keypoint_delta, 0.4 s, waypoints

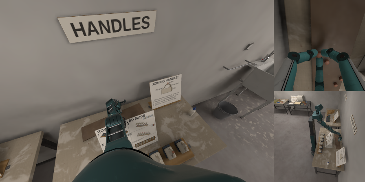R -186 849 481, 4 100 -5, -2 -5 -100, 11, tips 0 -14 152, 11 7 152, -12 7 152. Base. Head -22 48. Camera 892, 0 74 67, 100 0 0

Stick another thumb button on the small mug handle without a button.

R640445523495495436482488461t500505497i491495495m508495495 B500500500
